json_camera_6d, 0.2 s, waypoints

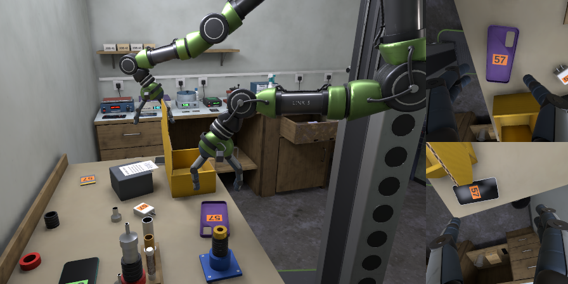R -241 -90 1170, 1 94 34, -100 2 -3, 126, tips 0 -75 146, 12 74 147, -12 74 147. L 11 117 785, 2 94 34, -100 2 -1, 93, tips 0 56 146, 12 -54 147, -12 -54 147. Base. Camera 485, 0 -94 -34
{"right": {"position": [-0.241, -0.090, 1.170], "rotation": [0.033, 0.339, -0.940, -0.999, 0.016, -0.029], "gripper": 0.126, "thumb": [0.000, -0.075, 0.146], "index": [0.012, 0.074, 0.147], "middle": [-0.012, 0.074, 0.147]}, "left": {"position": [0.011, 0.117, 0.785], "rotation": [0.016, 0.338, -0.941, -1.000, 0.025, -0.008], "gripper": 0.093, "thumb": [0.000, 0.056, 0.146], "index": [0.012, -0.054, 0.147], "middle": [-0.012, -0.054, 0.147]}, "base": [0.000, 0.000, 0.000]}

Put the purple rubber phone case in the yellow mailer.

{"right": {"position": [-0.241, -0.090, 1.170], "rotation": [0.033, 0.339, -0.940, -0.999, 0.015, -0.029], "gripper": 0.126, "thumb": [0.000, -0.075, 0.146], "index": [0.012, 0.074, 0.147], "middle": [-0.012, 0.074, 0.147]}, "left": {"position": [0.011, 0.118, 0.786], "rotation": [0.022, 0.340, -0.940, -0.999, 0.030, -0.013], "gripper": 0.093, "thumb": [0.000, 0.056, 0.146], "index": [0.012, -0.054, 0.146], "middle": [-0.012, -0.054, 0.146]}, "base": [0.000, 0.000, 0.000]}
